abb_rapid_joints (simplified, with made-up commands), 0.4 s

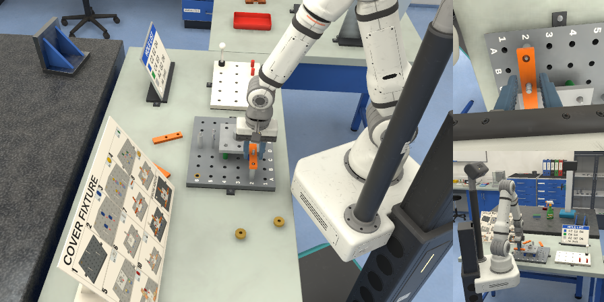R joints -56 18 139 0 23 84, 248 282 935, 0 0 -100, 46 89 0, 32. Torso joints 543. Base. Camera -497 772 1816, 63 -34 -70, -44 -90 4
MoveAbsJ [-56.3,17.6,139.1,0.0,23.1,83.9], v10, fine, tool0;
g_MoveTo 31.6;
Set_torso [543.4];
Set_base [0.0,0.0,0.0];

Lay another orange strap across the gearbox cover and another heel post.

MoveAbsJ [-56.6,15.1,133.9,0.0,30.9,79.7], v150, fine, tool0;
Set_base [0.2,0.0,0.0];
